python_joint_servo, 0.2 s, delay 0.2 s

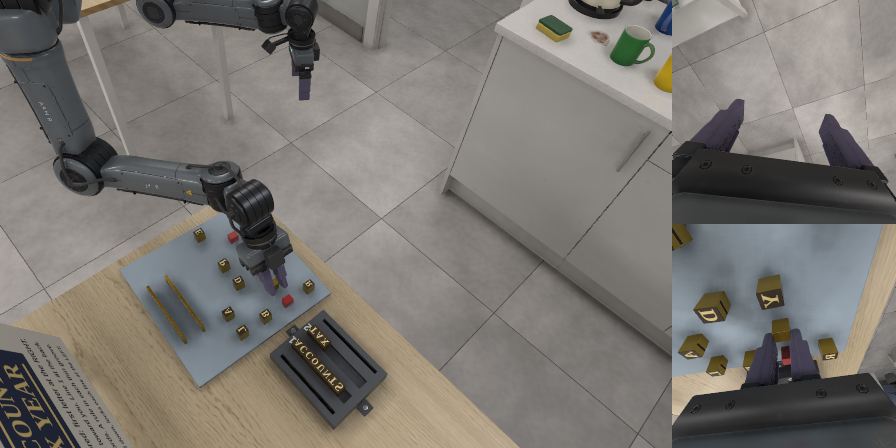R joints -2 10 26 99 33 -85 5, 384 -564 36, 15 -31 -94, 89 45 0, 19. L joints 27 -12 -22 72 1 -102 23, 545 18 75, 0 0 -100, 0 100 0, 94. Torso joints 527. Base. Camera 329 -1063 932, 19 56 -80, 97 -23 7
right.servo_j([-0.039, 0.170, 0.450, 1.731, 0.577, -1.483, 0.095])
right.gripper.move(0.019)
left.servo_j([0.478, -0.203, -0.381, 1.261, 0.023, -1.777, 0.407])
left.gripper.move(0.094)
torso.move(0.527)
base.move(0.000, 0.000, 0.000)

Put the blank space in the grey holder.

right.servo_j([-0.035, 0.197, 0.453, 1.769, 0.577, -1.535, 0.090])
right.gripper.move(0.011)
left.servo_j([0.479, -0.204, -0.381, 1.259, 0.023, -1.776, 0.407])
